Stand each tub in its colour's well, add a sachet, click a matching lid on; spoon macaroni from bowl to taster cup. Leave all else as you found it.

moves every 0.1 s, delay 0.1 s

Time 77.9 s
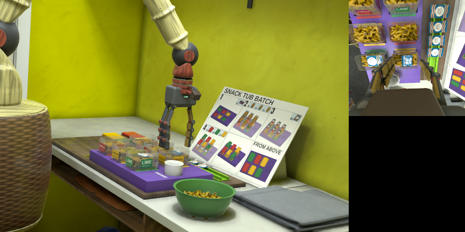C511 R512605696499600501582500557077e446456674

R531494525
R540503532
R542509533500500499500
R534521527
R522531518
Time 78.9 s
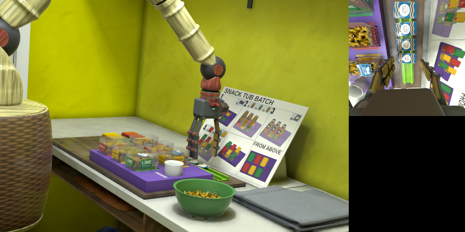C511 R536616714500600500582500557077e462477685

hold
hold
R499508501500501500500
R498517503500503500500
R497522502500503501500
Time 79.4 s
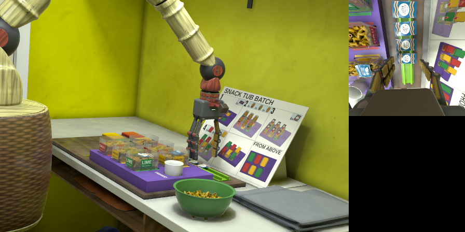C511 R536617714500600501583499556077e463477686

R499518501500501500486
R499511499
R499504499
hold
R499497500500501500479
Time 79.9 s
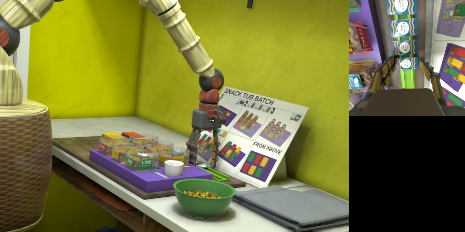C511 R536626715500600500584500554076e465483687

R499496500
R499496500500500500490
R499496499500499500493
R499495499500500500490
R499494500
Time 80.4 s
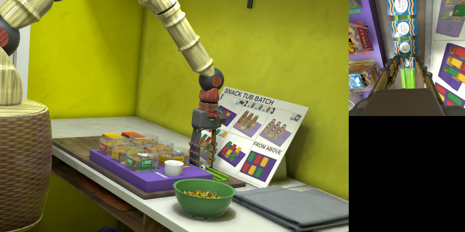C511 R536625715500600500584500554049e465482687

R499494500
R499495500
R499495499500500500460
R499495499500500500460
R500495500500500500461
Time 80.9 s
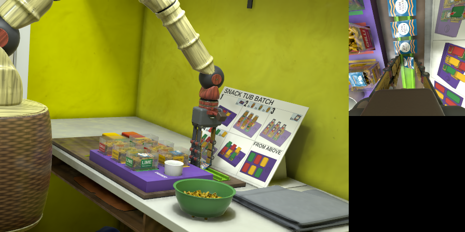C511 R536623715499600500584500554039e464481687

hold
R499497500
hold
hold
hold
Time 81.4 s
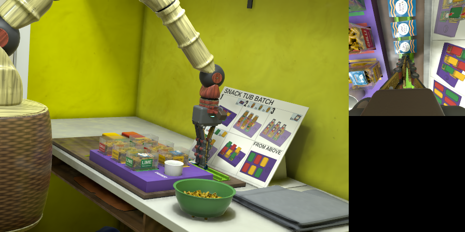C511 R536622715499600500584500554002e464481687

hold
hold
hold
R499487499
R499474499
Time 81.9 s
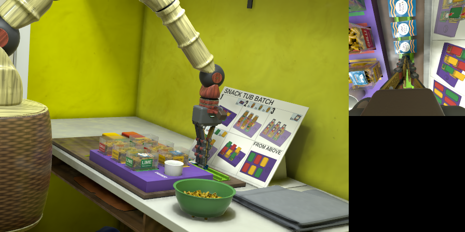C511 R536622715499600500584500554002e464481687

R498457499
R493450498
R484448496500499500500
R472453493
R461461490
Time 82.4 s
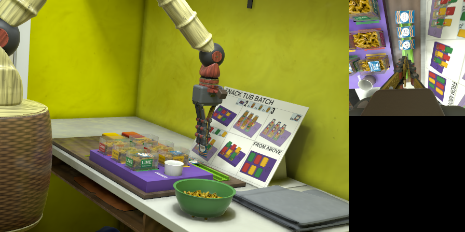C511 R533603714500600501584499554002e456467683

R454469487
R448482486500499501500
R445492485
R444498485
R445499485499499501500
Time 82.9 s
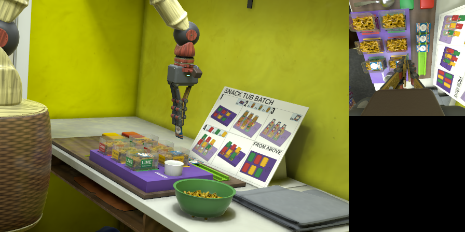C511 R510590708501600501583499555002e438450677

R446499486499498501500
R449499486
R458499488
R471499492
R485499496
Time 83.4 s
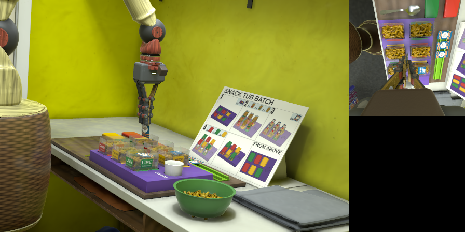C511 R485590701501600500582499557002e422441673

hold
hold
hold
hold
hold
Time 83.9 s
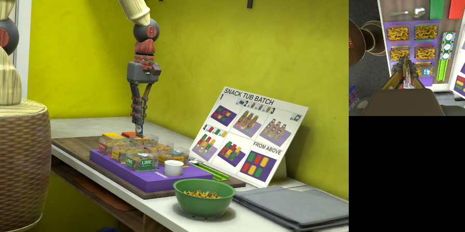C511 R481590701500600500582500557002e420440672

R499499498
R499499498
hold
hold
hold
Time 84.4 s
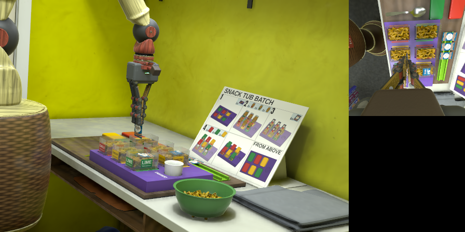C511 R481590700500600500582500557001e420440672

hold
hold
hold
hold
hold
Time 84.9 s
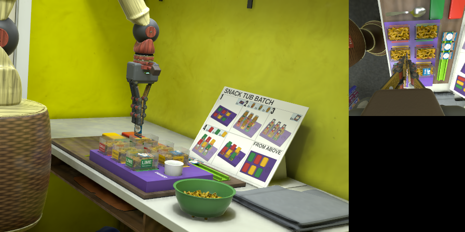C511 R481590700500600500582500557001e420440672

hold
R499509500
R497520501501499500500
R493527498
R490525494
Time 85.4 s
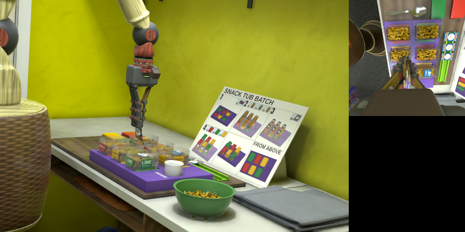C511 R481595701500600500582500557001e423442673

R486521490500500500500
R487516491500500500540
R492509494500500500540
R497503497500500500540
R499499499500500500540
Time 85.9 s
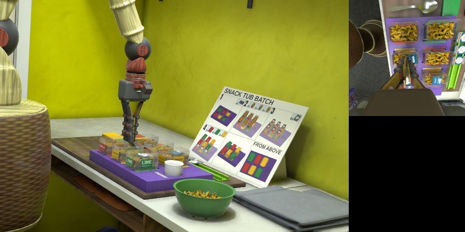C511 R476605698500600501582500557001e426446674

R499499499500500500540
R499499499500500500540
R500498499500500500540
R500498500500500500540
R500498500500500500540
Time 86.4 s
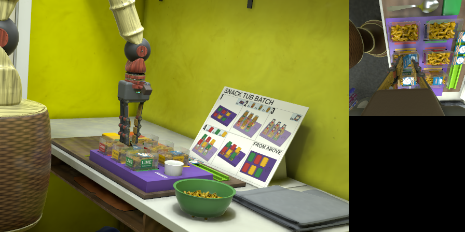C511 R476605698500600501582500557030e426446674

R499499499500500500538
hold
hold
hold
hold
